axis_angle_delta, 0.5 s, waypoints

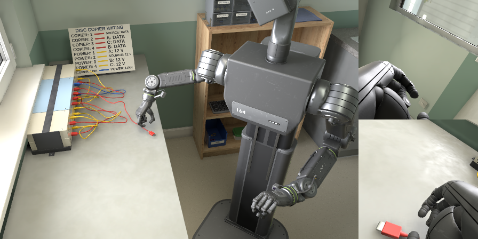R 71 -519 840, 7 33 -94, 94 -33 -5, 13, tips 14 22 90, 14 58 92, 6 36 63, -9 34 56, -18 33 49. L 336 105 934, 83 -27 -49, -37 40 -84, 13, tips 14 -21 90, 14 -57 92, 5 -36 62, -8 -34 56, -18 -33 50. Base. Camera 975 225 1783, -67 -42 -62, -54 84 1

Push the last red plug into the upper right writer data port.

right position: 0.2 0.1 -0.8; rotation: -0.12 -0.60 0.79 3.8; gripper: 1.3; thumb: 0.0 -0.1 0.0; index: 0.0 0.0 0.0; middle: 0.0 0.0 -0.1; little: 0.0 0.0 0.0
left position: 0.0 0.0 0.0; rotation: 0.60 0.30 0.74 0.4; gripper: 1.3; thumb: 0.0 0.0 0.0; index: 0.0 0.0 0.0; middle: 0.0 0.0 0.0; ring: 0.0 0.0 0.0; little: 0.0 0.0 0.0
base: 0.0 0.0 0.0
